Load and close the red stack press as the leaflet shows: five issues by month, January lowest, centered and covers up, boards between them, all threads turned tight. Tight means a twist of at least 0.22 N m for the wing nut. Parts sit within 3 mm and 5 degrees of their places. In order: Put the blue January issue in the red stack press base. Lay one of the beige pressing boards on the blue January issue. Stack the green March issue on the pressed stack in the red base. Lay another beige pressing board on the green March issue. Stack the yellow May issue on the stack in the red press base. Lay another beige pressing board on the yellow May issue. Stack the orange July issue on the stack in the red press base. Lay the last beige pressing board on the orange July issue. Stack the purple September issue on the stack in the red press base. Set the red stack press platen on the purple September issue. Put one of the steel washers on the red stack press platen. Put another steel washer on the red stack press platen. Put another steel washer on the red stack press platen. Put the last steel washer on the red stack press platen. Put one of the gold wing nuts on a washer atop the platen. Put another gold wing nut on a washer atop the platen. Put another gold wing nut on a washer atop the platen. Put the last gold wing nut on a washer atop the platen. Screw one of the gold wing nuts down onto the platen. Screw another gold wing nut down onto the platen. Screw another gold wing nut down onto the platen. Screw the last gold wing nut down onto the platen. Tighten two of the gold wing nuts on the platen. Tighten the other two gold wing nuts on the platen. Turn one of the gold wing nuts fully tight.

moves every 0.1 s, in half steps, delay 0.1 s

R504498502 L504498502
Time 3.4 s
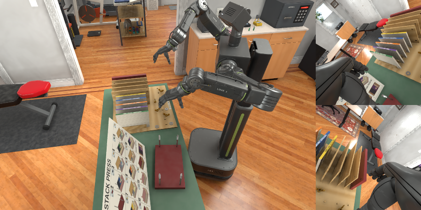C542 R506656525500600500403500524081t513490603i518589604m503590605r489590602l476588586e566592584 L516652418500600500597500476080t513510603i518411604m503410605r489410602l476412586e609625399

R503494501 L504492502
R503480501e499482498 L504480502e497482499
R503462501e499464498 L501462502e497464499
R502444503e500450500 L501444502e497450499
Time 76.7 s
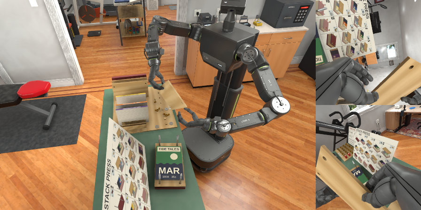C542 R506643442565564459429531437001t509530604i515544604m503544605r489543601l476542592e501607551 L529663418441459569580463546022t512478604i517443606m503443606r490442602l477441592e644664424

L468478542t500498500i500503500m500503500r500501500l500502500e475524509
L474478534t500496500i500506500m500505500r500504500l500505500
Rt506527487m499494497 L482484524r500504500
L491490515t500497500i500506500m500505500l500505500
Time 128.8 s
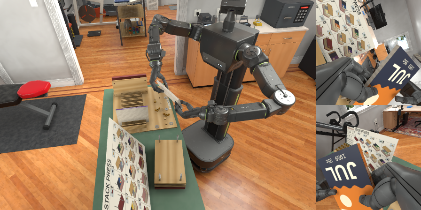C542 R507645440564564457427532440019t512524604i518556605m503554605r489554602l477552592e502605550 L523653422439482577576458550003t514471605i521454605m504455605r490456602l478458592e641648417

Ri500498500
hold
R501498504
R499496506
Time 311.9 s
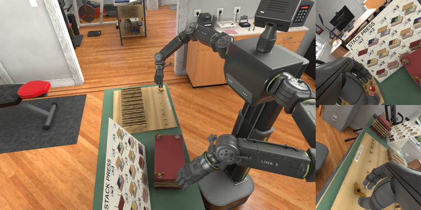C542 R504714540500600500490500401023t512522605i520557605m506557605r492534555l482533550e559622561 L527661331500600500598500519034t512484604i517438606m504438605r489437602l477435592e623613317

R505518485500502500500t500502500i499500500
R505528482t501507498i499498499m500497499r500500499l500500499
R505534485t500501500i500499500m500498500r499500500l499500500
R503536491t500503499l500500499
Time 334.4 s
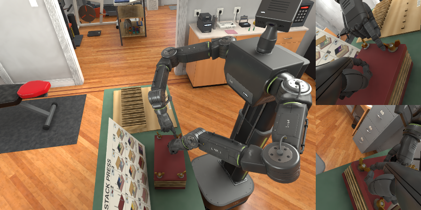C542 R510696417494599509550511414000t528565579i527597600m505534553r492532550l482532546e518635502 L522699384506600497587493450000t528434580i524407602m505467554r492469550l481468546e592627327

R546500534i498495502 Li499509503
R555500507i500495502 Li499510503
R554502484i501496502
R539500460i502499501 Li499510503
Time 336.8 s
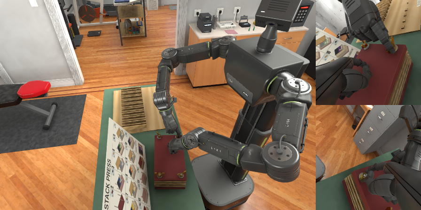C542 R516696414495599509551511415000t528565579i529589603m505534553r492532550l482532546e518635499 L522699384506600497587493450000t528434580i524408602m505467554r492469550l481468546e592627327

R479500511i495503499
R489498509i494500500
R497492502i494499501
R499476498
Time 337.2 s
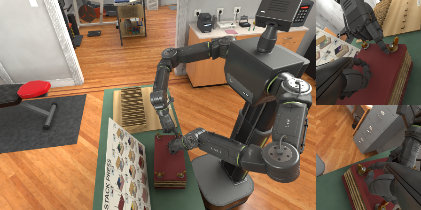C542 R513696415494599509551511415000t528565579i528599599m505534553r492532550l482532546e518635500 L522699384506600497587493450000t528434580i524407602m505467554r492469550l481468546e592627327

R496462498500506500500i495496502
R482458502500518500500
R468464506500530500500i498495502 Li499509503
R454474511499544498500i501496502
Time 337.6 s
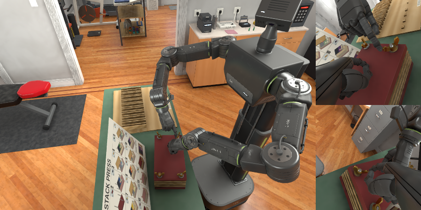C542 R512691415494599509548511413000t528565579i522596600m505534553r492532550l482532546e517633501 L522699384506600497587493450000t528434580i524408602m505467554r492469550l481468546e592627327

R444482513499554498500i502497501
R442490514499558498500i502498501e499482520
R444496513500554500500
R462498508500536500500
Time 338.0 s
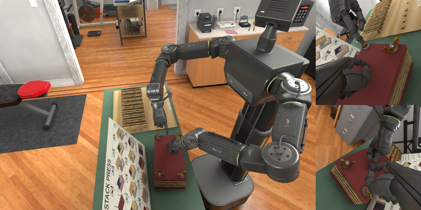C542 R503688417498599510521510403000t528565579i523592602m505534553r492532550l482532546e517630504 L522699384506600497587493450000t528434580i524408602m505467554r492469550l481468546e592627327

hold
R494500502498506501500
hold
hold
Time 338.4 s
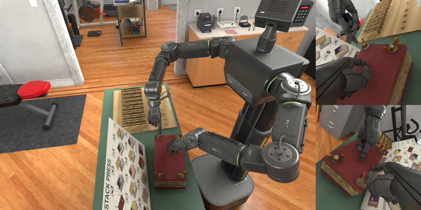C542 R498687418500599510505510401000t528565579i524592602m505534553r492532550l482532546e517629506 L522699384506600497587493450000t528434580i524408602m505467554r492469550l481468546e592627327

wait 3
R502500499
hold
hold
Li499509503
hold
hold
R497506502500504500500
R492510503500508500500
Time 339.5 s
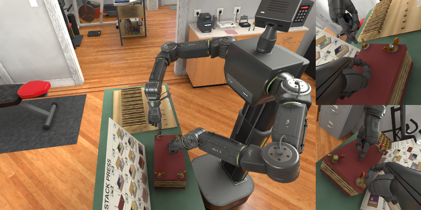C542 R498688417500600510504510401000t528565579i524592602m505534553r492532550l482532546e517629506 L522699384506600497587493450000t528434580i524408602m505467554r492469550l481468546e592627327

hold
hold
hold
hold
R493504507
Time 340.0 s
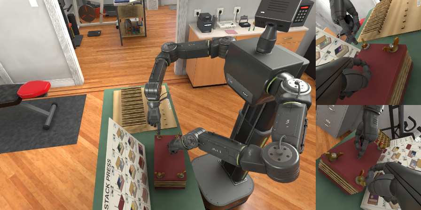C542 R497689418500600510501510400000t528565579i524592602m505534553r492532550l482532546e517629506 L522699384506600497587493450000t528434580i524408602m505467554r492469550l481468546e592627327

R483508514
R477518520
R477526520
R484530513
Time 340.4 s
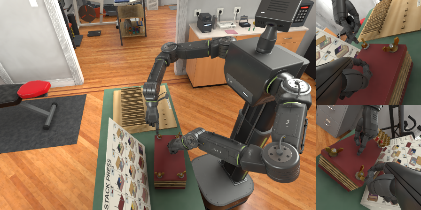C542 R495691420500600510501510400000t528565579i524592602m505534553r492532550l482532546e518630507 L522699384506600497587493450000t528434580i524408602m505467554r492469550l481468546e592627327

R493528507
R498518511
R501508516
R508502526
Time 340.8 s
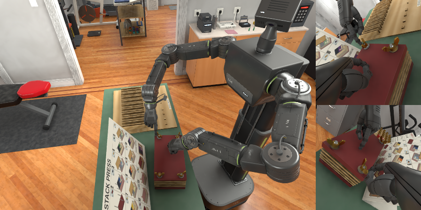C542 R493695422500600510501510400000t528565579i524592602m505534553r492532550l482532546e518633507 L522699384506600497587493450000t528434580i524408602m505467554r492469550l481468546e592627327

R515500531 Li498509502
R531500525
R543502518
R549502494502500499500i502498501
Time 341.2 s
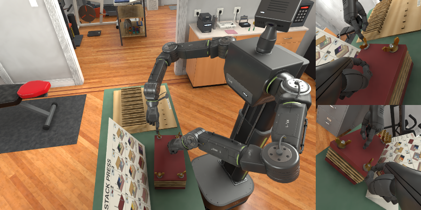C542 R496695426500600510501510400000t528565579i523594601m505534553r492532550l482532546e519632512 L522699384506600497587493450000t528434580i524408602m505467554r492469550l481468546e592627327

R546500475i502498501e495494484 Li498510503
R528500455i503499500 Li499510503
R507500445i503500499
R482500450
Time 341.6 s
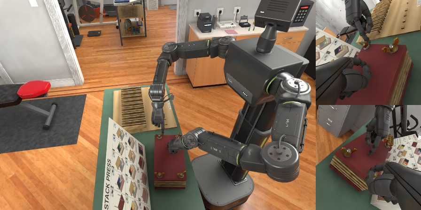C542 R502695422500599510500510401000t528565579i523589603m505534553r492532550l482532546e519632511 L522699384506600497587493450000t528434580i523408602m505467554r492469550l481468546e592627327

R463500462i502503499
R451500484i501506498
R448500508
R458500530 Li499510504
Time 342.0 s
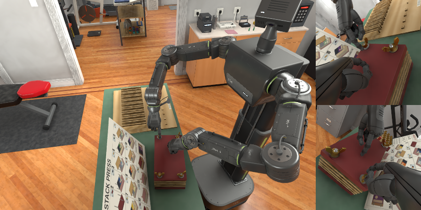C542 R496695417501599511501511401000t528565579i527591602m505534553r492532550l482532546e518633503 L522699384506600497587493450000t528434580i524408602m505467554r492469550l481468546e592627327

R473500546i499501500
R496500553i498500500
R519502552i498500501 Li499510503
R538502537i497498501e508490542
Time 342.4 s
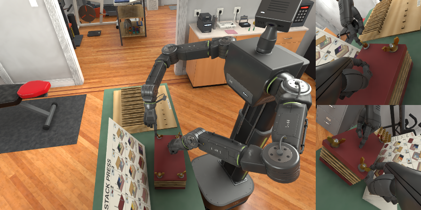C542 R493695423500599510501510401000t528565579i527597600m505534553r492532550l482532546e519633507 L522699384506600497587493450000t528434580i524408602m505467554r492469550l481468546e592627327

R550502518i497497502
R549500494i499494503 Li499508503
R541500478i501495502 Li499508502
R525500469i501495502
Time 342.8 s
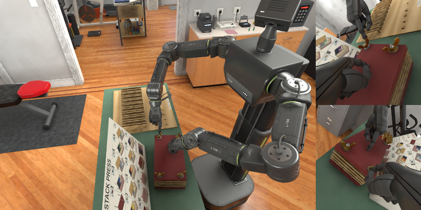C542 R500696426500599510500510401000t528565579i521594602m505534553r492532550l482532546e520632513 L522699384506600497587493450000t528434580i524409603m505467554r492469550l481468546e592627327

R511500466i502498500 Li499509502
R500500471i502500500 Li499508502
R496500479i503500500
R496500498i503502499
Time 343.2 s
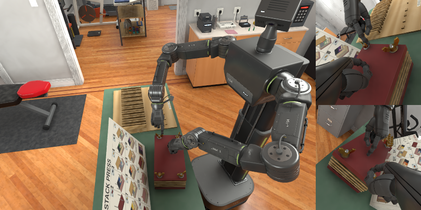C542 R502696421500599510501510401000t528565579i522587604m505534553r492532550l482532546e519632509 L522699384506600497587493450000t528434580i524408602m505467554r492469550l481468546e592627327

R500500512i503505498
R503500515i502506498 Li500508503
Ri500504499
hold
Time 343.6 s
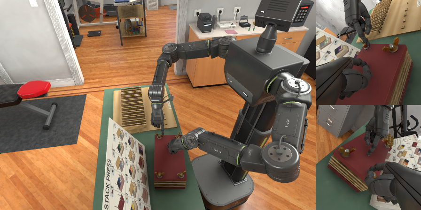C542 R502696422500599510501510401000t528565579i526592602m505534553r492532550l482532546e519633510 L522699384506600497587493450000t528434580i524408602m505467554r492469550l481468546e592627327

Ri499500500
hold
Li499508502
R499500496
R501498487498500501500
R497498478
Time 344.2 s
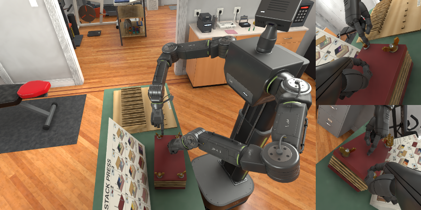C542 R502696422500599510501510401000t528565579i525592602m505534553r492532550l482532546e519633510 L522699384506600497587493450000t528434580i524408602m505467554r492469550l481468546e592627327

R492498469
R479500468i499503499
R463500472
R453500490
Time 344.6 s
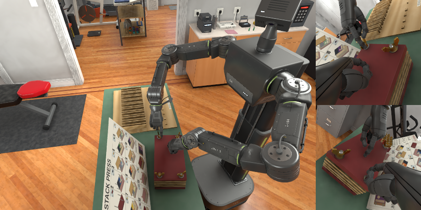C542 R499695418500600510501510400000t528565579i525589603m505534553r492532550l482532546e518633506 L522699384506600497587493450000t528434580i524408602m505467554r492469550l481468546e592627327

R449500514i498504498 Li500508503
R463502538i498503499e501496521
R483502554i497501499e505492540
R510500556
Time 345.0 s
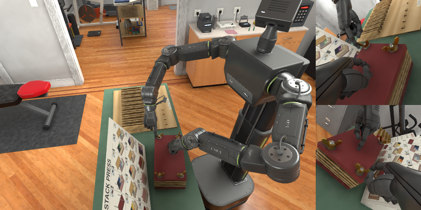C542 R492696420500600510501510400000t528565579i525596600m505534553r492532550l482532546e518634504 L522699384506600497587493450000t528434580i525407602m505467554r492469550l481468546e592627327

R532500546
R548500526i500499501
R556500502i501498501
R550500477i501498501 Li499508502
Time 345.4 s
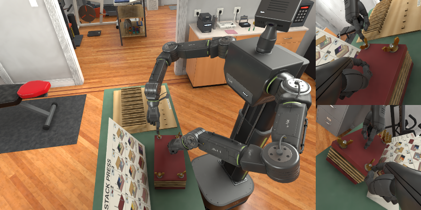C542 R497696427499600510500510400000t528565579i521597600m505534553r492532550l482532546e520632513 L522699384506600497587493450000t528434580i524408602m505467554r492469550l481468546e592627327

R535502455i504496502
R512500445i504497502
R486500445
R464500459i503501500
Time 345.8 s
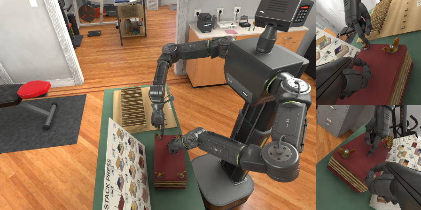C542 R502696420500600510500510400000t528565579i523587604m505534553r492532550l482532546e519633510 L522699384506600497587493451000t528434580i524408602m505467554r492469550l481468546e592627327

R448500479
R447500506i500503499
R455500530i500503499e502494513
R475502550i499503499
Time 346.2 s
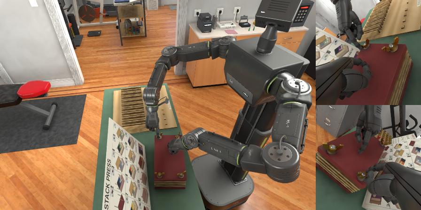C542 R494696417500600510501510400000t528565579i527591603m505534553r492532550l482532546e518634503 L522699384506600497587493450000t528434580i524407601m505467554r492469550l481468546e592627327

R499502558i499503499 Li499509503
R524502551i498502499
R545500535i497500500
R554500510
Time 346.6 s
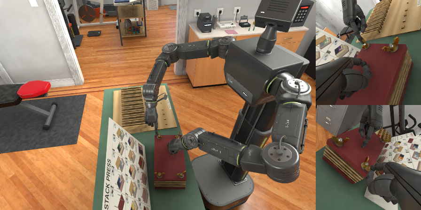C542 R494696426500600509501509400000t528565579i525597600m505534553r492532550l482532546e519633510 L522699384506600497587493450000t528434580i525408602m505467554r492469550l481468546e592627327

R554500484i499497501 Li499509503
R540500462i501496501
R520500446i503497501 Li499508503
R494500444i502499500
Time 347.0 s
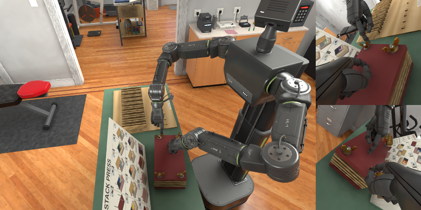C542 R502696423500600510500510400000t528565579i521591602m505534553r492532550l482532546e520633512 L522699384506600497587493451000t528434580i524408602m505467554r492469550l481468546e592627327

R471500452i503501499
R454500473i502503498
R446500497
R451500520e499498498 Li499508503
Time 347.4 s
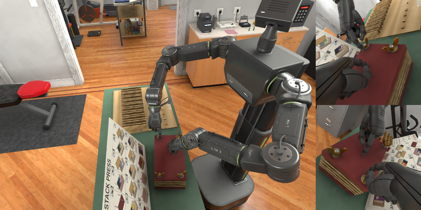C542 R497696416500599510501510401000t528565579i526589602m505534553r492532550l482532546e518634504 L522699384506600497587493450000t528434580i524407602m505467554r492469550l481468546e592627327

R467500538i499501500e501494521
R487500542i498501500e504492531
R504500538i498499501
R512500530500500500500i497497502 Li499509502
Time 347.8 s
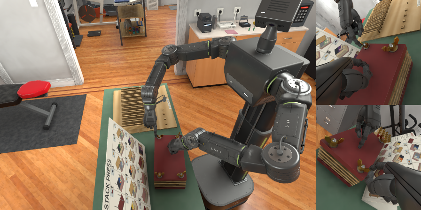C542 R492696422500600510501510400000t528565579i526595600m505534553r492532550l482532546e518634506 L522699384506600497587493450000t528434580i524407602m505467554r492469550l481468546e592627327

R519502521
R516498513i498496502
R509494506i500497502
R503482498i501496502 L504504499
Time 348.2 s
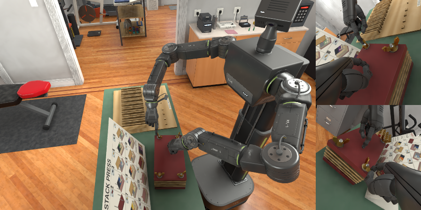C542 R494696425500600510501510400000t528565579i522596600m505534553r492532550l482532546e519633510 L522699384506600497587493450000t528434580i524408602m505467554r492469550l481468546e592627327

R504462488500500500500i501495502 L506490498
R513456468500502500500i501494502 L506470494
R528462441500508500500i502496501 L508448487497498495500
R542476415500510500500i501500500 L514442467498496497500i500498500
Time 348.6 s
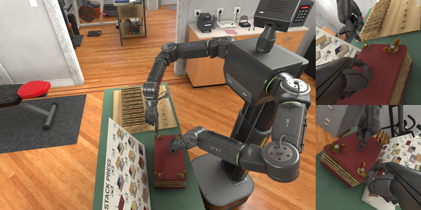C542 R495691421500600510500510400000t528565579i523591602m505534553r492532550l482532546e519631510 L522696383508600495586491451000t528434580i524415604m505467554r492469550l481468546e592626327

R550486398500512500500e489492417 L524456434498490497500i501493498
R552492392500514500500e491492406 L531474405498486497500
R550494391501514502500 L537486385498484497500i500496498
R552496392501514502500i500501500 L541494380498482497500i500498499
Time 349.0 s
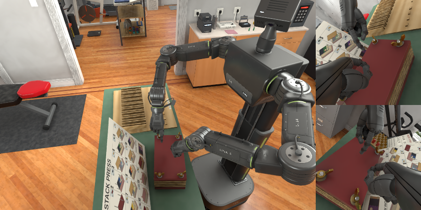C542 R502688404501599510492510401000t528565579i524591602m505534553r492532550l482532546e516629497 L526689371510599495589489456000t528434580i524409602m505467554r492469550l481468546e599621323

R549496396498514501500 L539498381498482497500
R543508412498512501500 L534504399498484497500e560490485
R530526440498508501500 L523508430e538498492
R518542469 L514510462499494498500e515500497
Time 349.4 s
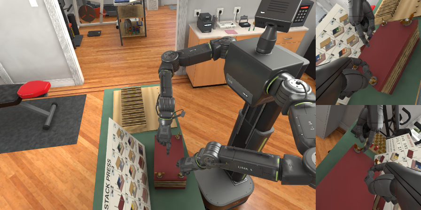C542 R510689387502599511485511402000t528565579i524593602m505534553r492532550l482532546e517630480 L532689352512599496593487465000t528434580i524408602m505467554r492469550l481468546e613620318

R508552490 L505506485
R503550501
R501540502
R501528502
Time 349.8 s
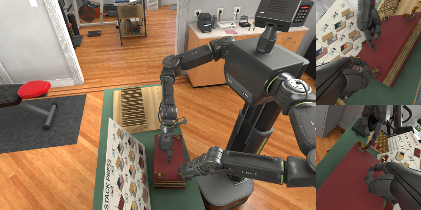C542 R511697384502599511484511402000t528565579i524592602m505534553r492532550l482532546e519634475 L533691348513599496593486467000t528434580i524408602m505467554r492469550l481468546e616620318

R502518503i500501499
R502516503
Ri500499500
hold
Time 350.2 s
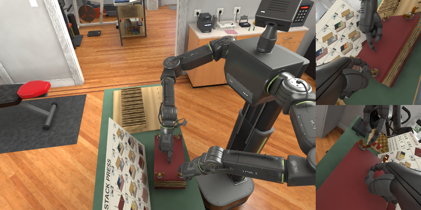C542 R511699384501600508484508402000t528565579i524594601m505534553r492532550l482532546e520636475 L533690348513599495593486467000t528434580i524408602m505467554r492469550l481468546e616620318

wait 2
Ri500498501
hold
L500500500
L497502499
hold
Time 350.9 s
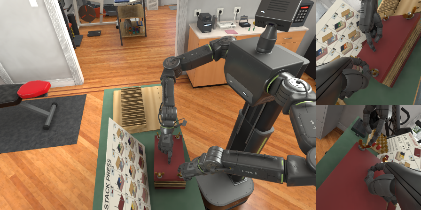C542 R511699384501600507484507402000t528565579i524593602m505534553r492532550l482532546e520636476 L533690348513599495593486467000t528434580i524408602m505467554r492469550l481468546e615620318

Ri500498501
hold
hold
L509498506
L516498513
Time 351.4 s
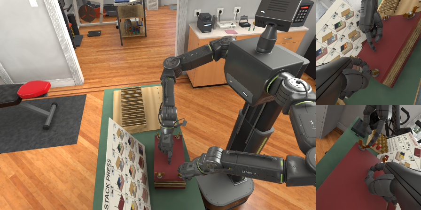C542 R511699384501600507484507402000t528565579i524593602m505534553r492532550l482532546e520636476 L533691348513599495593486467000t528434580i524408602m505467554r492469550l481468546e615620318

Ri500498501 L521506517
L519514518
L513522513
L509522506
